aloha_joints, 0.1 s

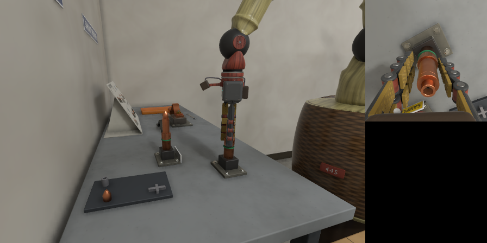R joints 27 9 38 106 0 27 -166, 432 -209 112, -1 0 -100, 65 76 -1, 40. Torso joints 328. Base. Camera 843 177 311, -51 -82 -26, -85 53 -1
[0.480, 0.153, 0.672, 1.849, -0.007, 0.470, -2.905, 0.31, 0.328, 0.000, 0.000, 0.000]

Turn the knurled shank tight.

[0.480, 0.153, 0.672, 1.849, -0.007, 0.470, -2.905, 0.00, 0.328, 0.000, 0.000, 0.000]
